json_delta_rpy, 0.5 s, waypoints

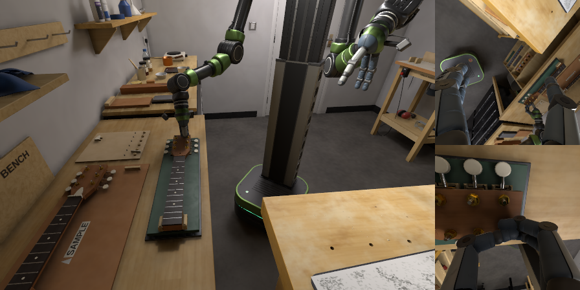R 601 -250 49, -10 -11 -99, -67 -73 14, 0, tips 0 7 120, 12 -5 123, -12 4 130. L 439 320 350, 27 -9 -96, 91 -31 29, 126, tips 0 75 145, 12 -74 147, -12 -74 147. Base. Camera 1182 362 557, -67 -49 -56, -58 81 -2

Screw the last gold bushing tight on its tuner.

{"right": {"position": {"x": 2.8, "y": 6.2, "z": 0.5}, "rotation": {"roll": -0.1, "pitch": -0.1, "yaw": -0.2}, "thumb": {"thumb_x": 0.0, "thumb_y": 11.5, "thumb_z": -8.8}, "index": {"index_x": 0.0, "index_y": -11.4, "index_z": -5.2}, "middle": {"middle_x": 0.0, "middle_y": -22.5, "middle_z": -15.3}}, "left": {"position": {"x": 1.5, "y": 2.4, "z": -1.2}, "rotation": {"roll": -0.2, "pitch": 0.1, "yaw": 0.0}}, "base": {"forward": 0.2, "left": 0.4, "turn_left": 0.1}}
